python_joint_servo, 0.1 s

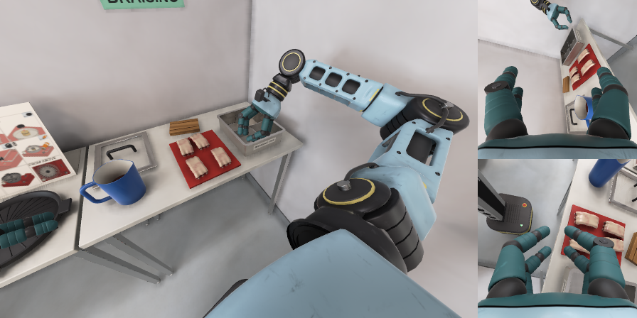R joints 43 96 -33 105 133 -84 3, 398 -341 226, 11 61 -78, 97 9 21, 20, tips 18 -18 131, 19 18 131, -19 18 131, -19 -18 131. L joints 29 41 1 127 106 -73 -6, 412 108 343, 24 -95 -22, -34 13 -93, 112, tips 19 66 131, 19 -66 131, -19 -66 131, -19 66 131. Torso joints 684. Base. Camera 107 -52 535, 53 -45 -72, -65 -76 0
right.servo_j([0.749, 1.675, -0.575, 1.828, 2.315, -1.462, 0.050])
right.gripper.move(0.020)
right.move_thumb(0.018, -0.018, 0.131)
right.move_index(0.019, 0.018, 0.131)
right.move_middle(-0.019, 0.018, 0.131)
right.move_ring(-0.019, -0.018, 0.131)
left.servo_j([0.509, 0.712, 0.022, 2.210, 1.851, -1.272, -0.097])
left.gripper.move(0.112)
left.move_thumb(0.019, 0.066, 0.131)
left.move_index(0.019, -0.066, 0.131)
left.move_middle(-0.019, -0.066, 0.131)
left.move_ring(-0.019, 0.066, 0.131)
torso.move(0.684)
base.move(0.000, 0.000, 0.000)

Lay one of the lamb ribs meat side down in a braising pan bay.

right.servo_j([0.748, 1.666, -0.572, 1.823, 2.308, -1.468, 0.054])
right.move_ring(-0.019, -0.019, 0.131)
left.servo_j([0.512, 0.711, 0.018, 2.205, 1.850, -1.273, -0.099])
base.move(-0.003, 0.001, -0.004)
